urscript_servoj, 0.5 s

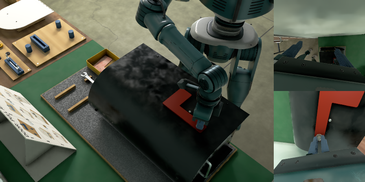R joints 98 13 -104 63 -77 83 150, 565 -65 285, 0 1 -100, -98 19 0, 12. L joints 135 2 -128 38 123 -108 63, 559 162 600, 13 31 -94, 66 -74 -16, 110. Torso joints 450. Base. Camera 1154 -136 1106, -63 -15 -77, -23 97 0
servoj([1.7157, 0.2220, -1.8127, 1.1079, -1.3474, 1.4418, 2.6154]) # right
rq_move(227) # right
servoj([2.3492, 0.0330, -2.2383, 0.6709, 2.1428, -1.8850, 1.1021]) # left
rq_move(0) # left
set_torso([0.450])
set_base([0.000, 0.000, 0.0000])

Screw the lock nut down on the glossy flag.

servoj([1.7155, 0.2231, -1.8116, 1.1085, -1.3471, 1.4428, 2.6120]) # right
rq_move(193) # right
